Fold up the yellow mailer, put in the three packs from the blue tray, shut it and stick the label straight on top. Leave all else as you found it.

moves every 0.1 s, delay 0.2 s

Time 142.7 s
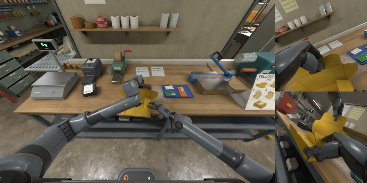C545 R529655345453581536448442563076t568527614i530614620m506624621r486563621e608602241 L507613371530590533504533406000t516464623i524450624m506449623r487448622e418601287 E500546

R497501510e492507504
R498501507500500499500i500498501
Ri500499501
hold
hold
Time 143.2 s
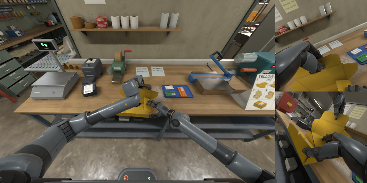C545 R527655349454582536447443563077t568526614i530617618m506624621r486563621e605606243 L507613371530590533504533406000t516464623i524450624m506449623r487448622e418601286 E500546

R496501502500502500500 L500507499t507465482i499514493m500514491r501511494
R494501503500505499500 L500508499t508464481i499515493m500515491
R493501502499507499500 Lt508463480
R494501502499508498500t499502500
R495501503499507495500 Li499516492
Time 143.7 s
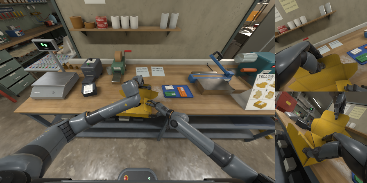C545 R526655349455581537448443564077t568526614i530616619m506624621r486563621e600610239 L506613371530590533504533406000t516463623i524450624m506449623r487448622e418601286 E500546

R496502503499505492500
R498502502499503487500
R500501502499501483500
R500501502498501482500
R500502502498501481500
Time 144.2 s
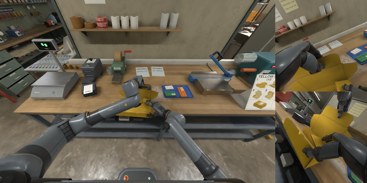C545 R524656350469586540449449570077t568527614i530616619m506624621r486563621e583621231 L506613371530590533503533406000t516463623i524450624m506449623r487448621e418601286 E500546

R501503501498500481500
R501502501498500482500
R501501501499500488500
hold
hold
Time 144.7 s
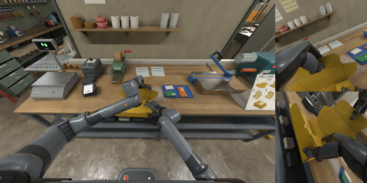C545 R525656350499593538436471571076t568528614i530617619m506624621r486563621e575624233 L507613371530590533504533406000t516463623i524450624m506449623r487449621e418601286 E500546

hold
R502501501499500493500i500500499
R502499501498499486500t499501501 L500508499
R501498501498498484500
R501498501499498484500
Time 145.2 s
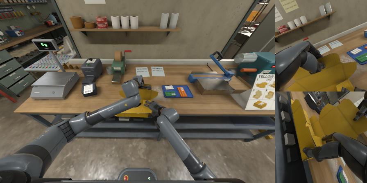C545 R526656349504592538435474571076t568528614i530617619m506624621r486563621e574624234 L507613371530590533504533406000t516463623i524450624m506450623r487449621e418601286 E500546

R501498501499499484500
R500497501498500485500
R500498501499500490500t500501499
R500500501t501501499i500502499 Lt507464481m500515490
hold
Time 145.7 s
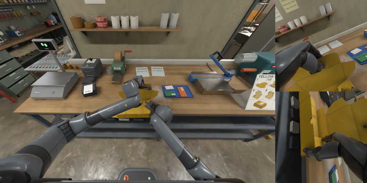C545 R527654349532588536428498570075t567528615i530614620m506624621r486563621e573625240 L507613370530590533504533406000t517463623i524449624m506450623r487450620e418602286 E500546

hold
hold
R500498499498497497500t472489509i498486505m500478503r498517500
R500496496496494493500t448485510i498480506m500472504
R500495495496493492500t453483508i498481505
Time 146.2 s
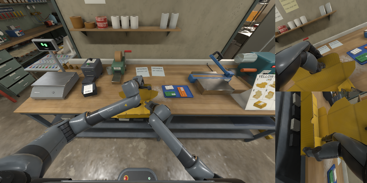C545 R527654349535586536428501569075t568528614i530615619m506623621r486563621e573625241 L507613370530590533504533406000t517463623i524450624m506450623r487450620e418602286 E500546

R500495495496493492500i499489501m500487501
R499495495496493492500i499493499m500489500 Li498519491r500504497
R498496496496493493500t498497500i499493499m500489500
R496499499497496496500i499490500m500489500
R495501502498498499500i499490500m500495500
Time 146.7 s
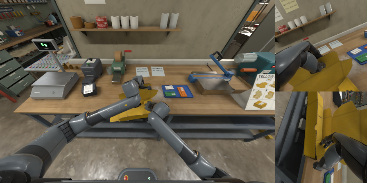C545 R527650346543583536421516559065t517510624i528593625m506591625r484580621e576623245 L507613370530589533504533406000t518462623i524448625m506451622r487453619e418602286 E500546

R496503505497496505500t499498500i499491500m500495500
R498504507496492510500i500497500m500496500 Lt506465481i498520490r500503498
R499503507495490512500t500499500i500501500m500499500
R499503507495490512500t501517499i500493499m500496499
R500503506495491512500t502525497i499488498m500494498r500497500
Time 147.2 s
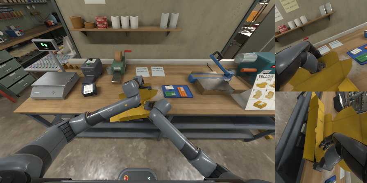C545 R525651348533588535414513549057t517508624i527581625m506581625r484580621e577622249 L507613370530589533504533406000t518462623i524448625m506451622r487453619e418602286 E500546

R503503505495491513500
R502504505494490513500t502523495i499488498m500492499r501492500
R502504506494490511500t502520495i499488498m500491499r501491500
R501505508492490508500t501514497i499492499m500493500r501492500
R500504509489489506500t500507499i500495500r501494500 Li498518491r500505498
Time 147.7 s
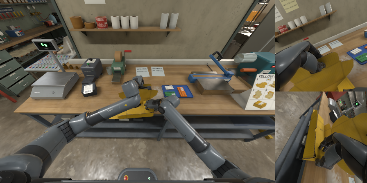C545 R525652350506595529405496531030t517525622i526571623m506573623r485575621e584619252 L506613371530590533504533406000t517462623i524449624m506450623r487451619e418602286 E500546

R500504510488488504500t500501501i500499501r500496500
R500506510488489503500t499498501i500502501m500501501
R501506510488489503500t500497501i500503501
R501506509489490503500t500497500i500503500m500502501 L501507501
R501505506493494502500t500497500i500503500r500499500
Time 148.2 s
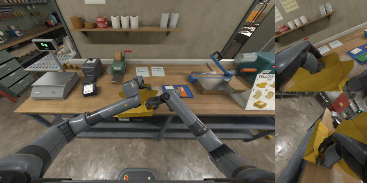C545 R524654353492599510401491513025t517526623i525567624m506568623r486566621e586613265 L506613370530590533504533406000t517462623i524449624m506450623r487450620e418602286 E500546

Rt500497500m500501501
Rt500492501i501509501m500510501r499513500
R502503500499500499500t500497501i500504501m500504501r499507500
Rt500493500i501507500m500508500r499509500
Rt500495500i500504500m500505500r499506499
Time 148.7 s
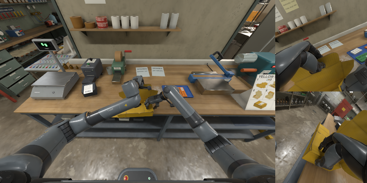C545 R524654355489599502401489505038t517519623i526574625m506575624r485572621e583610273 L507613370530590533504533406000t517462623i524449624m506450623r487450620e418602286 E500546

Rm500506500
Ri500502500r500503500
hold
hold
R501502507500497503500t500506500i500495500r500495500
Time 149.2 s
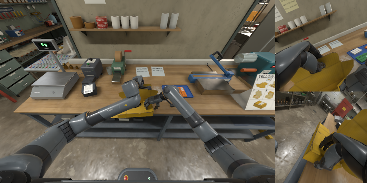C545 R525655354489599501401489505050t517514624i526579625m506582624r484580621e583610273 L506613370530590533504533406000t517462623i524449624m506450623r487451620e418602286 E500546

R502503513500493506500i499489500r501490500
R503503515500492507500i499493500r501490500
R503504514500493504500t500504500i500503500r500501500
R501505509500496497500t500504500
R498506504500499489500
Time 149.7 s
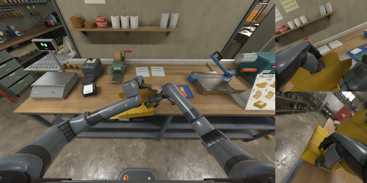C545 R525655359481598499402481496042t517519624i526573625m506582625r485573621e581608278 L507613370530590533504533406000t518462623i524449625m506450622r487452619e418602286 E500546

R497508502501500486500t500504500 Lt505465481m500516490r500503498
R497509501501500488500t500505499i500495500m500498500r500499500
R498507500500500493500
Rt500504499i500494500m500497500
Rt500505499r500499500
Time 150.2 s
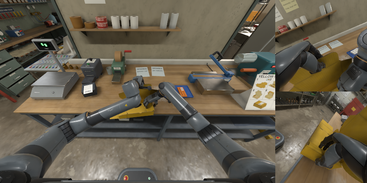C545 R525659361499600500400499493039t517524623i526577625m506582625r485577621e578605282 L507613370530590533504533406000t517462623i524449624m506451622r487452619e418602286 E500546

Rt501507499i500495500m500498500r500499500
Rt501508498i500495499m500498499r500498500 Lr500502499
Rt501509498i500494499m500497499
R499501501500500500500t501510498i500494499r500498500
Rt501511498i500494499m500498500r500498500
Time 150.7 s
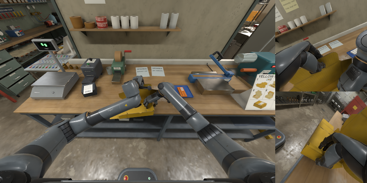C545 R525659361500600500400500494035t517525623i526575625m506579624r485576621e578605283 L507613370530590533504533406000t517462623i524449624m506451622r487452619e418602286 E500546

Rt501512498i499493499m500498500
Rt501513497i499492499m500498500r500498499
Rt501514497m500498500r500497499
Rt501515496i499492498m500497500
Rt501516496i499492498m500497500
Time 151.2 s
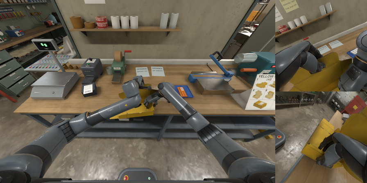C545 R525659361500600500400500494029t517528623i526571625m506575624r485573621e577605283 L506613370530590533504533406000t517462623i524449624m506450622r487451619e418602286 E500546

Rt501516496i499491498m500497500r500499500
Rt501516495i499491498r500499500
Rt501516495i499491498m500497499
Rt501514496r500499500
R498500504t502517494i499490498m500497499r500498500 L501506501
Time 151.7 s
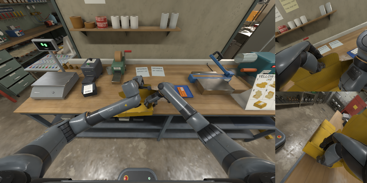C545 R525659361500600500400500494019t517533622i525567624m506571624r485571620e578605283 L506613370530590533504533406000t517462623i524449624m506450623r487450620e418602286 E500546

R499502511t502518494 L500506502
R501503514t501519493i499488497m500497500r500498500 L500506504
R502503509t501520493i499487496r500498500 L500506505
R503502504i499486496m500496499 L501506504
Rt502521492i499485496m500495499r500497500
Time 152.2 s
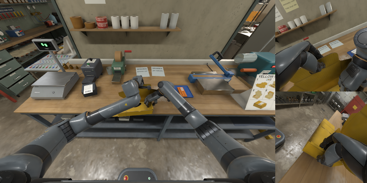C545 R526659364500600500400500494017t517535622i525567624m506569623r485569620e576604286 L506613372530590533504533406000t517462623i524449624m506450623r487451619e418602286 E500546

R502502502t503522491i499484495 Lm500516489r500502499
hold
R501502501t503524490i499482495m500493498r500496499
R502502501
Rt504526489i499482494r500495499
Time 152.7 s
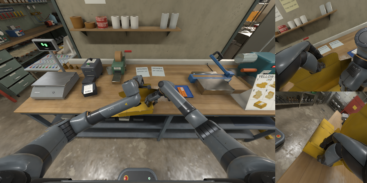C545 R526659364500600500400500493016t516536622i525567624m506569623r485569621e576603286 L506613372530590533504533406000t517462623i524449624m506450622r487451619e419601287 E500546

hold
Rt504528487i498480493m500492497
hold
Rt505529486i498479493m500491497r500495499
hold
Rt505531485i498478492r500494498
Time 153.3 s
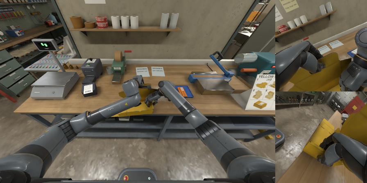C545 R527659364499600500400499493015t516536622i525567624m506568623r486568621e576603286 L506613372530590533504533406000t517462623i524449624m506450622r487451619e419601287 E500546

Lm500517489r500501500
R501504501t505532484m500491497 L501505500
R501506501t506533483i498477491m500490496
R501508501
R501511501
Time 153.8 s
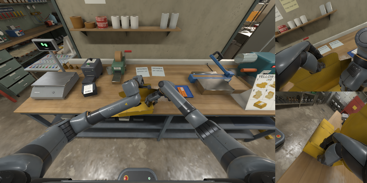C545 R526659365499600500400499493014t516536622i525566624m506568623r486568620e576603286 L506613372530590533504533406000t517462623i524449624m506450622r487450620e419601287 E500546

R501513501
R501515501t506535482m500492498r500496499
R501517501499501499500
R501518501
R501519500
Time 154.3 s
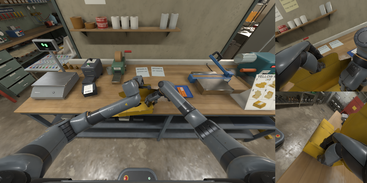C545 R526660366499600501400499493014t516536622i525566624m506567623r486567620e576603287 L506614372530590533504533406000t517463623i524449624m506450622r487450620e419602287 E500546

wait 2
R503520500
R504522500
R504524500
R504525500
hold
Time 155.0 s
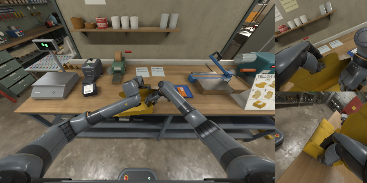C545 R526660366499600501400499494014t516536622i525566624m506568623r486567620e576603287 L506614372530590533504533406000t517463623i524449624m506450622r487450620e419602288 E500546

hold
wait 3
R504523500 L500501514501497503500
R504522500 L498499521504494505500
L498499520507493506500
L499500514511494505500
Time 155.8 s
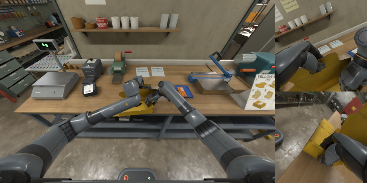C545 R526660367498600502400498493014t516536622i525566624m506568623r486568620e576603288 L506614373529590533505533406000t517463623i524449624m506450623r487450620e420601289 E500546

L499501508514496504500
L499502503517498504500e497505494
L500502501518499504500
L500503500518499504500
L500503500518498504500t506465481m500518487r500503499
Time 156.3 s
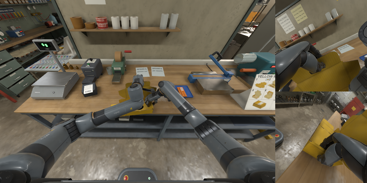C545 R526660366498600502400498493014t516537622i525566624m506568623r486568620e575603287 L505613378517582555509554416000t517463623i524449624m506450623r487449620e422603288 E500546

L500503499518498504500e500504496
L500504499519498503500
L500504499519498503500
L501506498519498503500
L501508497519498503500
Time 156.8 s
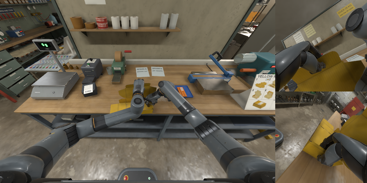C545 R526660366498600502400498493014t516537622i525566624m506568623r486568620e575603287 L506613376511561579507579438000t518463623i524449624m506450623r487450621e421606285 E500546

L501513495518499503500e506500502
L501518495516499502500e508501502
L500522499513499502500e510503502
L500524504509500502500t505466482m500519486r500505498
L499520507504500501500
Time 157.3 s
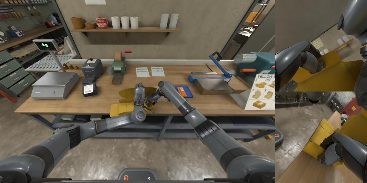C545 R526660367498600502400498493014t516537622i525566624m506568623r486568620e575603288 L506616372508532594504595468000t518462622i524448625m506449624r487449621e424607285 E500546

hold
L499511507
L499510507498499500500
hold
hold
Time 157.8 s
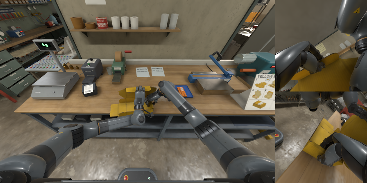C545 R526660367498600502400498494014t516537622i525566624m506568623r486568620e575603288 L507620371508522597502598478000t517462623i524449624m506449623r487448621e426607286 E500546

hold
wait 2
L499506509491499499500t503481493i499509497m500510494r500503499
L499499509485499498500t501500500i500501500m500501500r500501500
L499494506483499498500t500501500i500499500m500499500r500499500
L500491503484500498500i500498500m500498500r500498500
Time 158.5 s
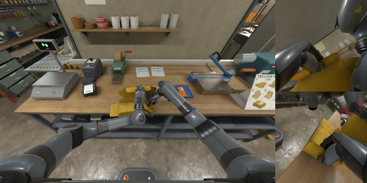C545 R526660367498600502400498494014t516537622i525566624m506568623r486568620e575603288 L506619371508528596503596472000t517463623i524450624m506449623r487449621e426607285 E500546

R504521499 L500490499486500499500t500501499i500498499m500498499r500497500
L500488495487500499500t500502499i500498499m500498499r500497500
L498483491486500498500t500508500i501488499m500490500r499492499
L494479488484500498500t500513501i502481500m500484502r499487500e491500494
L489476485483499499500t500510501i501484500r499489500e489499495
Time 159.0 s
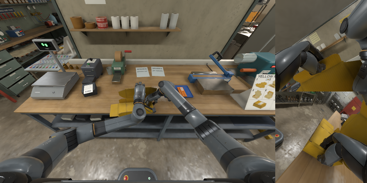C545 R526660366498600502400498494014t516537622i525566624m506568623r486568620e576603287 L506613367509552585505585448004t517466622i524446624m506446623r487445621e421608281 E500546

L487480482482499499500t500505501i501492501m500492501r499490500e491500494
L493497476483499499500i500499501m500497500e497505491
L501515471485498501500e504510488
L507527468486497502500e509514486
L510533469487497501500e511514485
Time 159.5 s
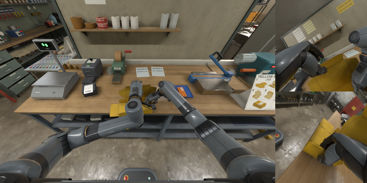C545 R527660366498600502400498494014t516537622i525566624m506568623r486568620e576603287 L501604356510573567508567426031t517477624i526429625m506431625r485431621e416609278 E500546

L509538472489498501500e509513484
L508542476491498502500e506512483
L506547483494498502500e503509483
L504550490496499500500e499507485
L502552495e496505487
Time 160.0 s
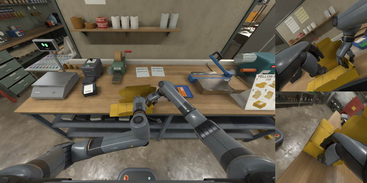C545 R526660366498600502400498494014t516537622i525566624m506568623r486568620e576603287 L505622337506586551510550414030t517477624i526430625m506430624r485430621e420616269 E500546

L501553497e497504489
L501553498e500503490
L501550499e502504492
L501531500
L501512502
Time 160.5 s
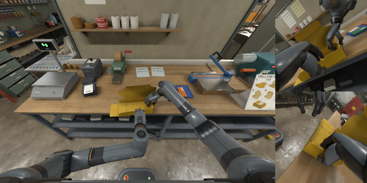C545 R526660366498600502400498494013t516537622i525566624m506568623r486568620e576603287 L506649331505587549511548413030t517477624i526430625m506430624r485430621e420619262 E500546

hold
hold
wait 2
L501502505
hold
hold
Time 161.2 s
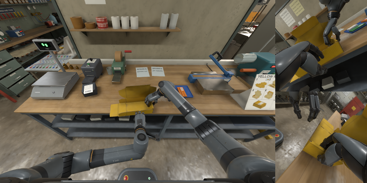C545 R526660366498600502400498494013t516537622i525566624m506568623r486568620e576603287 L506656330505587548511548413030t517477624i526430625m506430624r485430621e420619261 E500546

L501502504
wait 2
L498479509492500501500
L495458516485499501500e501496511
L492460523482499502500e504494517
L489475529481500502500e507493520
